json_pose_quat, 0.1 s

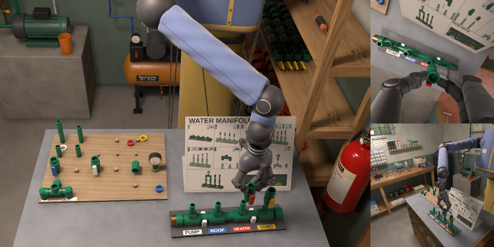R 874 154 1034, -3 5 -100, -49 87 6, 20, tips 0 -22 176, 15 20 177, -15 21 178. Base. Camera 1747 -44 2092, -73 -3 -68, -8 100 5
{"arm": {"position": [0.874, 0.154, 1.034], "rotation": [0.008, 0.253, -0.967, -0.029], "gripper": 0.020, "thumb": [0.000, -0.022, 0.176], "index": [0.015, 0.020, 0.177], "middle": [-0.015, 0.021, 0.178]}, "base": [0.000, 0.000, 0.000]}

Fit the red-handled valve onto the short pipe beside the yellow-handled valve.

{"arm": {"position": [0.869, 0.147, 1.027], "rotation": [0.005, 0.253, -0.967, -0.026], "gripper": 0.005, "thumb": [0.000, -0.015, 0.175], "index": [0.015, 0.016, 0.176], "middle": [-0.015, 0.015, 0.176]}}
